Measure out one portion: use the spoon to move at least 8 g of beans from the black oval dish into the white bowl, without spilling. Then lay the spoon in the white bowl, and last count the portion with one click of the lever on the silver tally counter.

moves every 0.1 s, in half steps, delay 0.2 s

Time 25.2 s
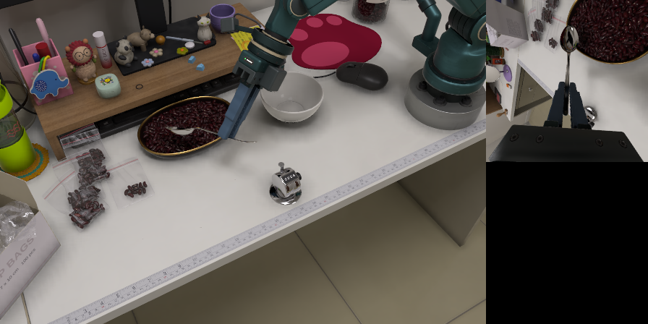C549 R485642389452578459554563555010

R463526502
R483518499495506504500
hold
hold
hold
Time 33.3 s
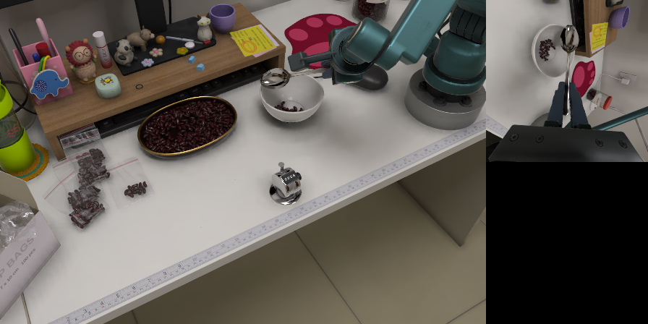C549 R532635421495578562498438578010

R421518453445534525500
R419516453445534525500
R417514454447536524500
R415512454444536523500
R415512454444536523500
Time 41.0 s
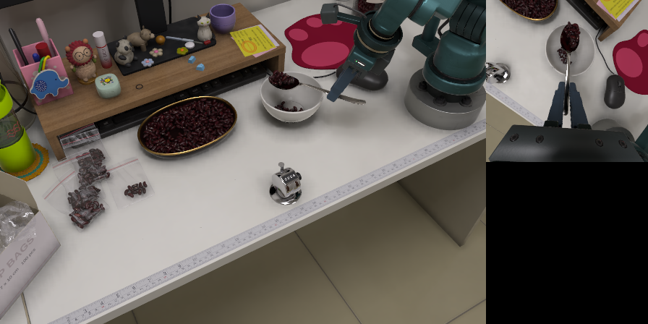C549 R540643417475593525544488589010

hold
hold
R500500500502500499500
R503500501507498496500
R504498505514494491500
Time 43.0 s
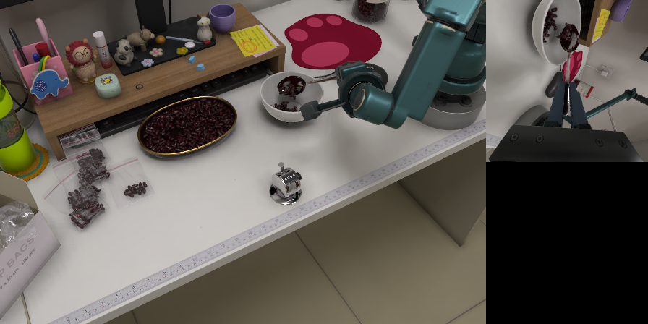C549 R543639425500544590471414542010

R497502499492506501500
R499508498473514507500
R499510496462522513500
R499512496451526516500
R498512494447528518500
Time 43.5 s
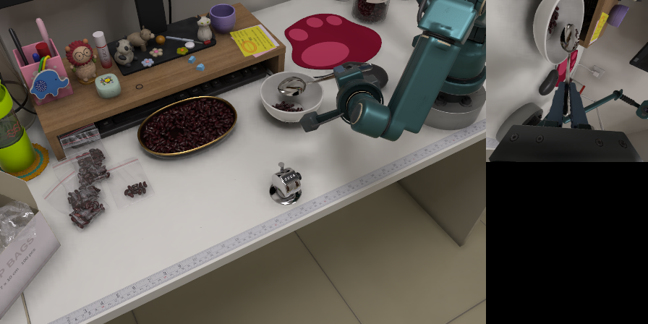C549 R542639425502546589469416544010

R498514494445528518500
R497512492445530518500
R496512493445530518500
R495512491445530518500
R495512491447530518500
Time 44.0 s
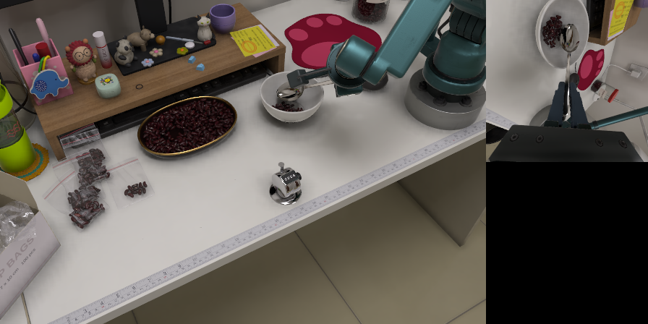C549 R542642424510579561493440579010

R497512491447530518500
R496512493449528517500
R496512493453524516500
R496514495460522513500
R499514496466518511500
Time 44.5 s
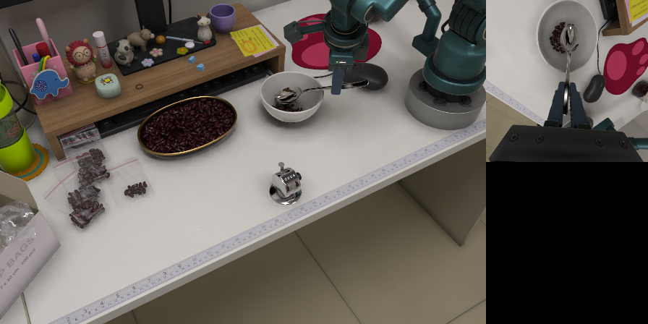C549 R541645422507597521519478596010

R499512498475512508500
R500508500485508505500
R500504500492504501500
R500502500
hold
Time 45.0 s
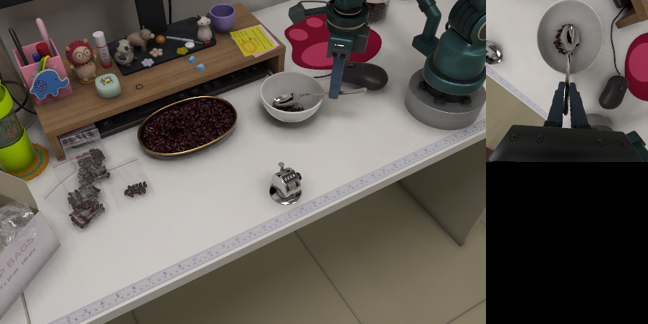C549 R541647421501600500530499595010

hold
hold
hold
hold
hold
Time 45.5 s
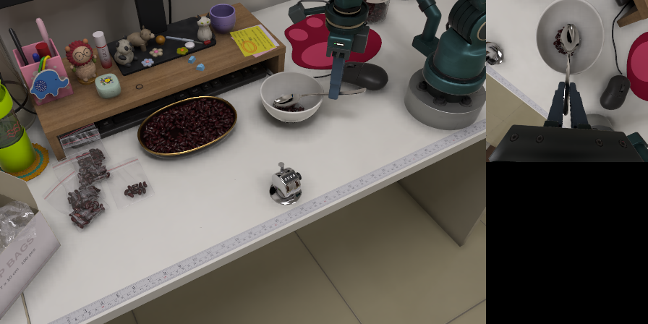C549 R541648421502600499531501595010

R500500500500500500519
hold
hold
hold
hold
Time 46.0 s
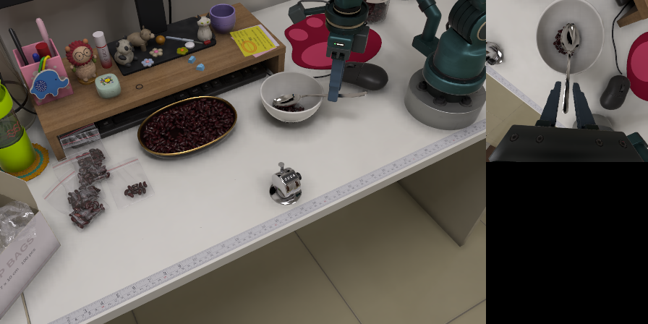C549 R541648421502600499531501595029

hold
hold
hold
hold
hold
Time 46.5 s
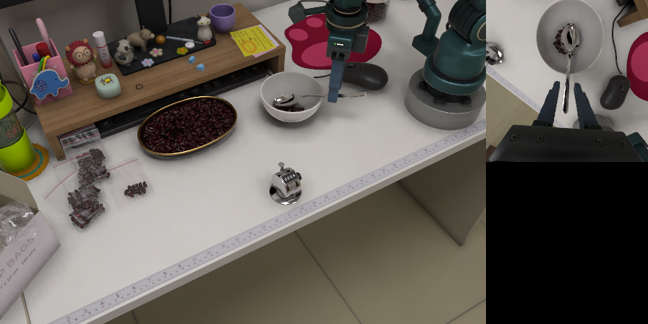C549 R541648421502600499531501595029

hold
R500494500
R499484496
R489474487500496506500
R480468471502494512500
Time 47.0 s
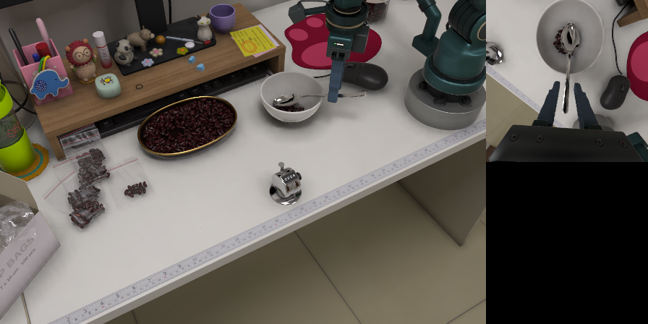C549 R541647421502600499531501595029

R461470448503488520500
R446476425505484528500
R435484408505480534500
R431490401504478539500
R428496398505476540500
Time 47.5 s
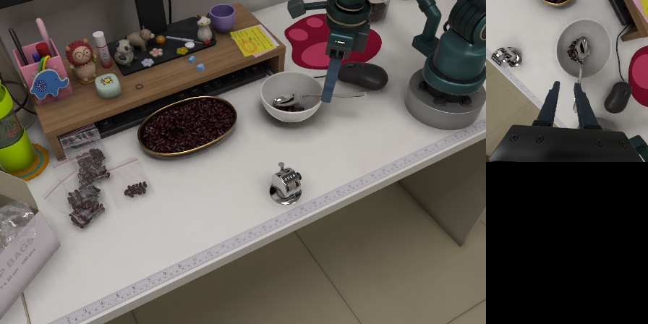C549 R533641411488599501523502597029

R427502396504476539500
R430506399504478537500
R437510407503480535500
R453508429503484527500
R469506451502488518500
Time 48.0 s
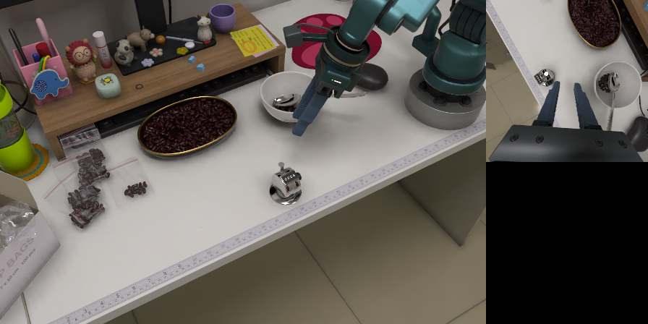C549 R518641392463593502508501600029

R482504472499494511500
R489502487
R496502495499498503500
hold
hold
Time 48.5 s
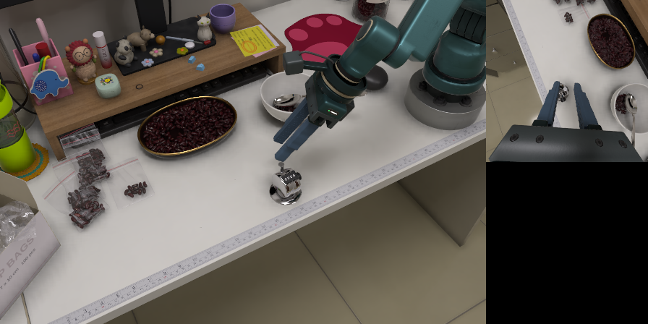C549 R511642381450587500500500600029

hold
hold
hold
hold
hold
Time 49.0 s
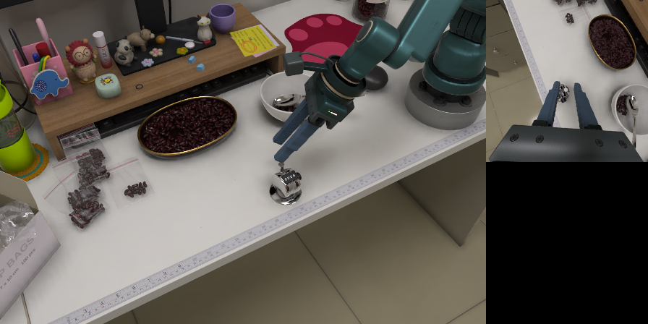C549 R511642381450587499499500600029

hold
hold
hold
hold
hold
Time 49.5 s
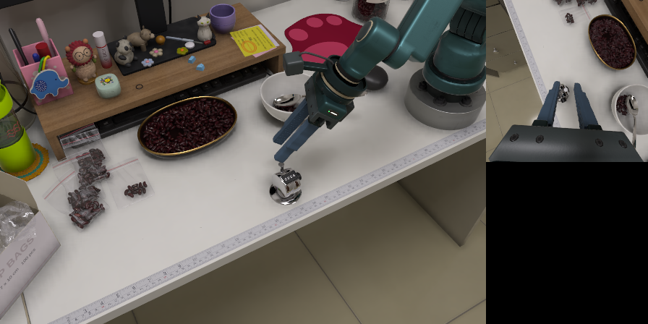C549 R511642381450587499499500600029

hold
hold
hold
hold
hold
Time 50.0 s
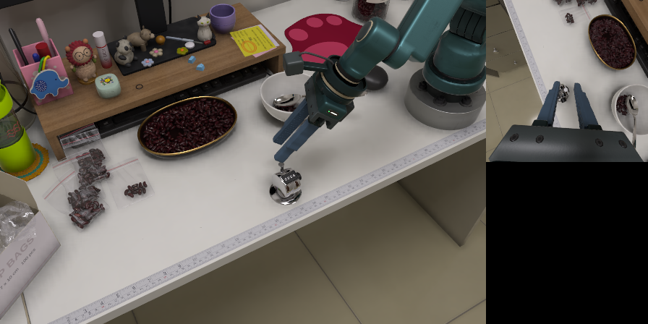C549 R511642381450587499499500600029

hold
hold
hold
hold
hold
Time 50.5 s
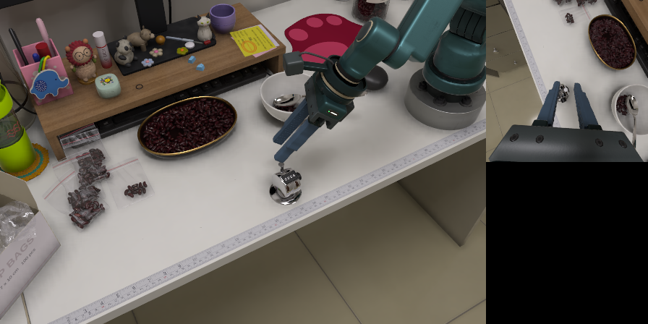C549 R511642381450587499499500600029

hold
hold
hold
hold
hold
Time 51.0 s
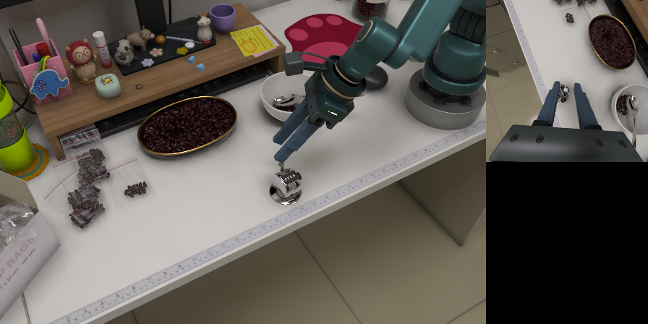C549 R511642381450587499499500600029

hold
hold
hold
hold
hold
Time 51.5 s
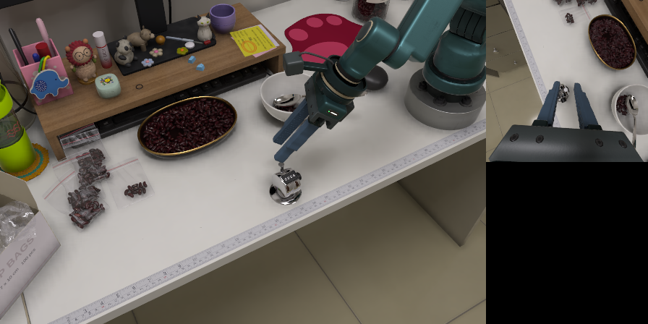C549 R511642381450587499499500600029

hold
hold
hold
hold
hold
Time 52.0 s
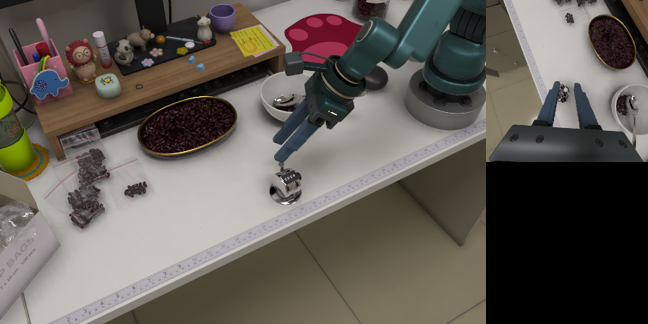C549 R511642381450587499499500600029

hold
hold
hold
hold
hold
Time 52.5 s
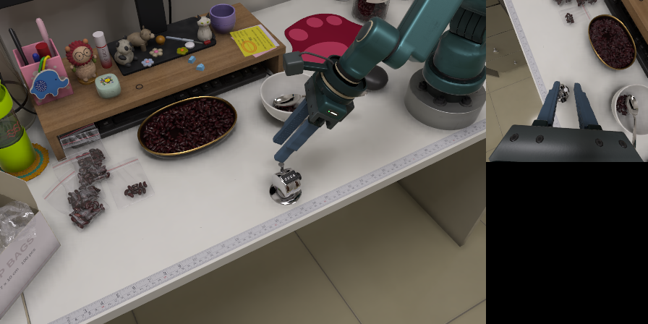C549 R511642381450587499499500600029

hold
hold
hold
hold
hold
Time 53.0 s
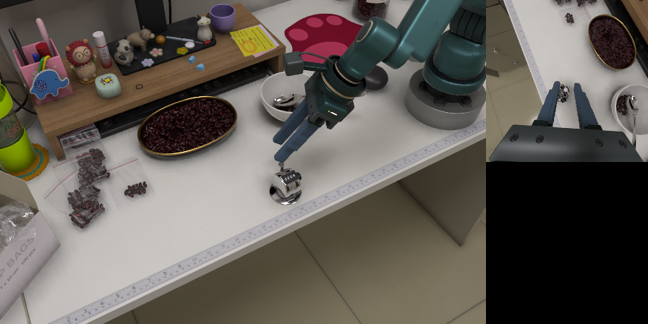C549 R511642381450587499499500600029

hold
hold
hold
R500510500500500500472
R501522502
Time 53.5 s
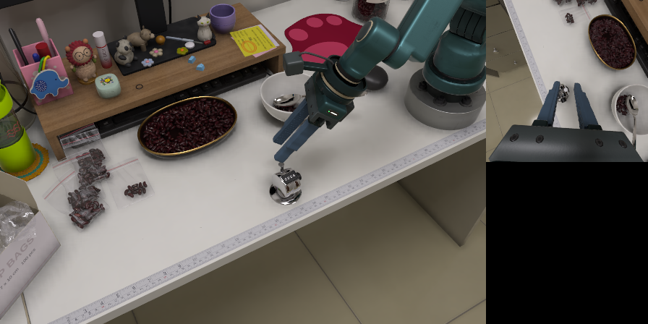C549 R511642381450587499499500600029

R503536501
R503542501
R503538501
R503530501
R502520499
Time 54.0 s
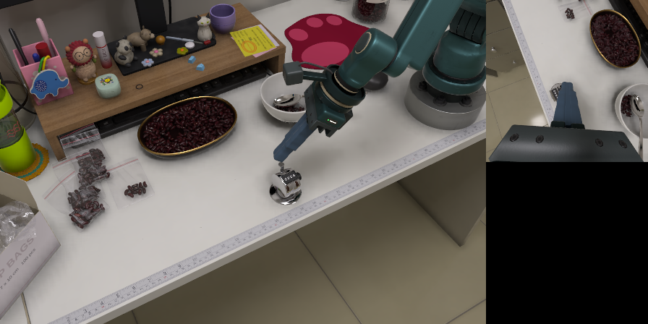C549 R511648381450587499499500600000

R500514500
hold
hold
R500502500
R500496500
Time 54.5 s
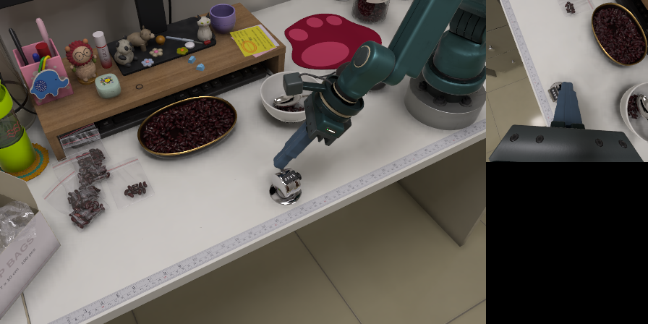C549 R512651381449586499499500600000

R500484500
R500472500
R500468500
R499470498
R500482500
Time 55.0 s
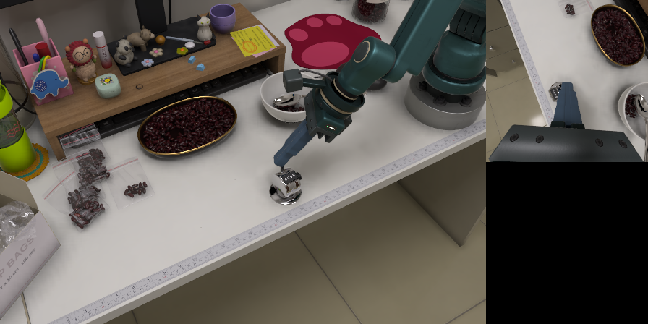C549 R512648381450587499499500600000

hold
hold
R500498500
hold
hold
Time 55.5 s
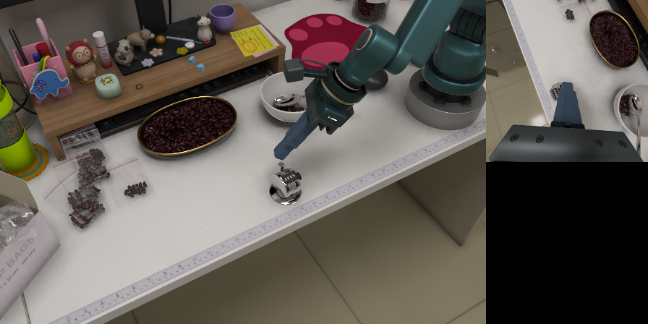C549 R512645381450587499499500600000

hold
hold
hold
hold
R506490504500500500540
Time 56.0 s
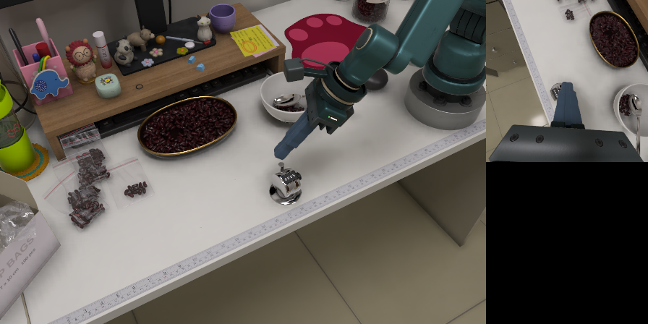C549 R512645381450587499499500600000

R513476508500500500540
R524454515500500500540
R534436520500500500520
R542424524
R542424526
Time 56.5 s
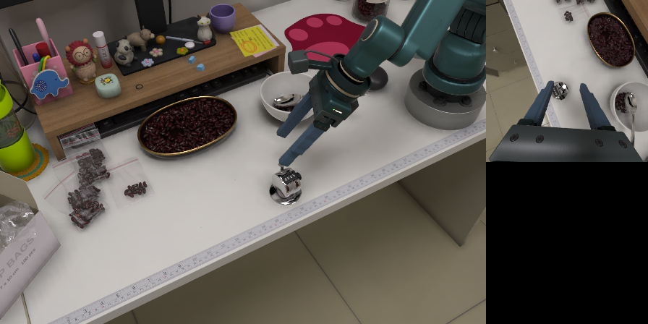C549 R514640383450586499499500600060

R535438522
R524456515
R513476508
hold
hold
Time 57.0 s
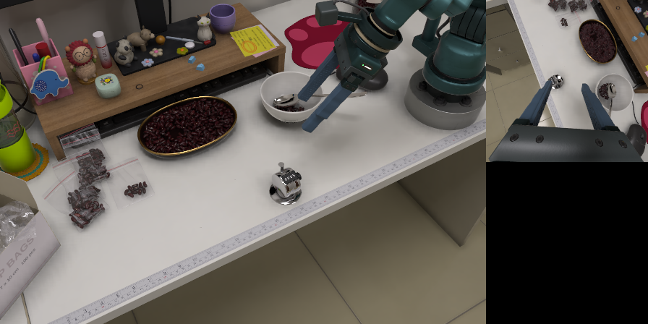C549 R522626387450586499499500600060

hold
hold
hold
hold
hold
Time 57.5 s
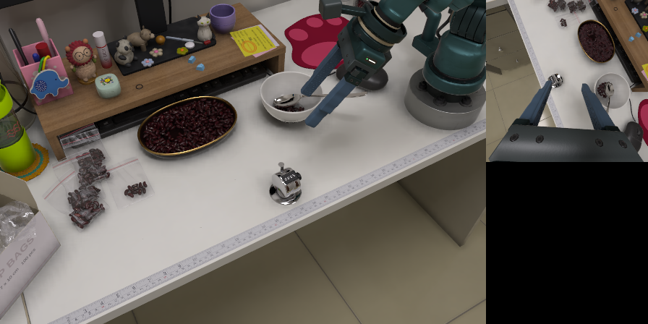C549 R522625387450587499499500600060

hold
hold
hold
hold
hold
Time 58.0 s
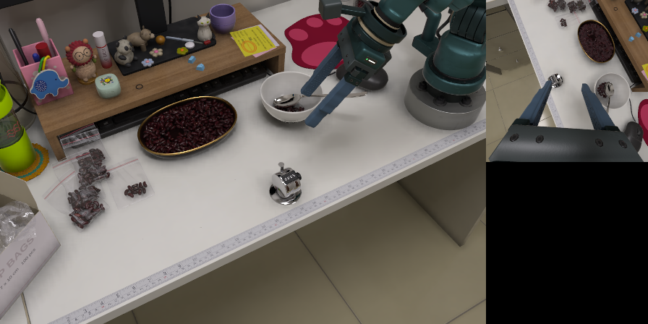C549 R522625387450587499499500600060

hold
hold
hold
hold
hold
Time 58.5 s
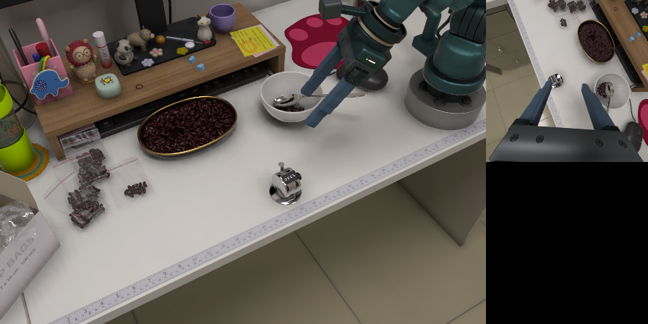C549 R522625387450587499499500600060

hold
hold
hold
hold
hold
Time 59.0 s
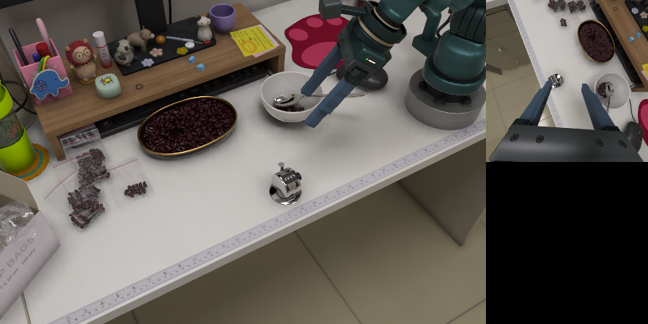C549 R522625387450587499499500600060

hold
hold
hold
hold
hold
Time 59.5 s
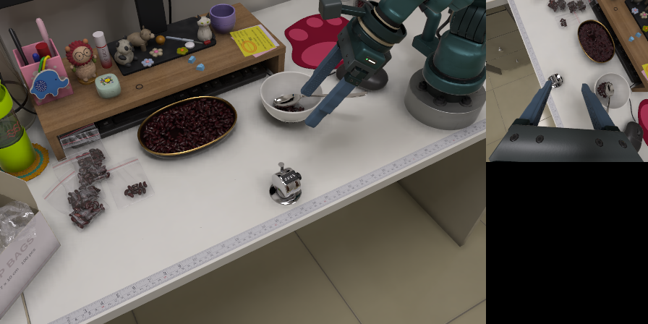C549 R522625387450587499499500600060

done
